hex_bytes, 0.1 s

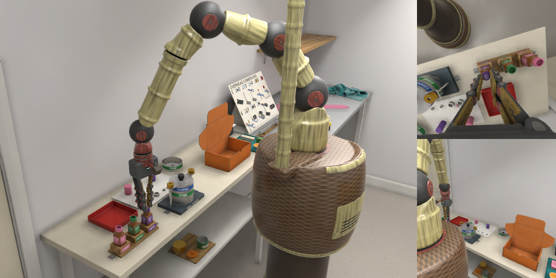R -213 798 1247, 0 100 0, -72 0 -69, 19. Base. Camera 913, 1 40 92, 100 -1 0

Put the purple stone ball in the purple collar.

800800800800800800D07800800800
